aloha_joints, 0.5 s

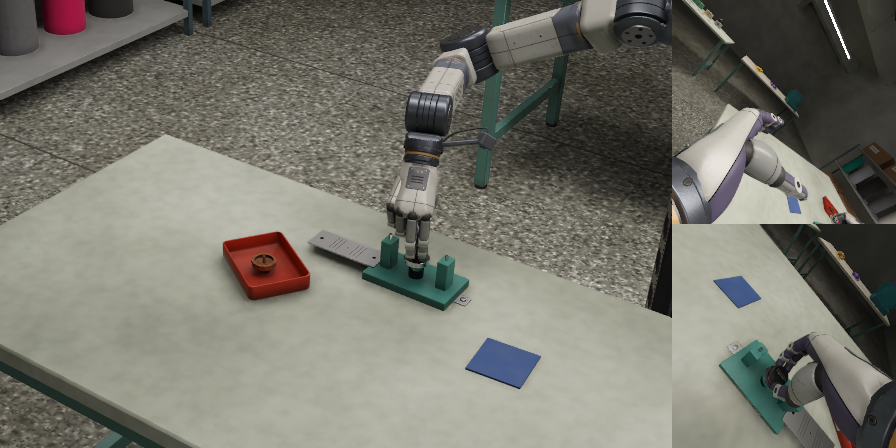R joints -34 57 36 108 65 -59 -2, 409 -535 75, 0 0 -100, 100 -1 0, 23, tips 15 26 124, 24 64 126, 6 64 125, -10 43 56, -22 41 51. L joints 31 17 -9 89 93 -53 30, 634 83 284, -8 -100 0, -99 8 -7, 96, tips 15 12 123, 21 -106 124, 4 -106 125, -13 -107 122, -28 -104 102. Torso joints 722. Base. Camera 1983 -362 1082, -84 -17 -52, -22 97 4
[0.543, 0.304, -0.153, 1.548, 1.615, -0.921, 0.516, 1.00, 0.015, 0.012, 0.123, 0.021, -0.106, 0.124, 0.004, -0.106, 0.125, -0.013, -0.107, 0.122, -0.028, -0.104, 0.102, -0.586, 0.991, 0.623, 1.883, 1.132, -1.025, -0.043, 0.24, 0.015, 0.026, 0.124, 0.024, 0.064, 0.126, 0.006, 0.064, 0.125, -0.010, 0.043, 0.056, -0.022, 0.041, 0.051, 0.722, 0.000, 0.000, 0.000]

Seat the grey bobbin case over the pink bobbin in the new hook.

[0.543, 0.304, -0.152, 1.548, 1.615, -0.922, 0.516, 1.00, 0.015, 0.012, 0.123, 0.021, -0.106, 0.124, 0.004, -0.106, 0.125, -0.013, -0.107, 0.122, -0.028, -0.104, 0.102, -0.584, 0.986, 0.611, 1.876, 1.127, -1.015, -0.047, 0.08, 0.015, 0.036, 0.122, 0.023, 0.061, 0.125, 0.006, 0.058, 0.123, -0.010, 0.043, 0.056, -0.022, 0.041, 0.051, 0.722, 0.000, 0.000, 0.000]
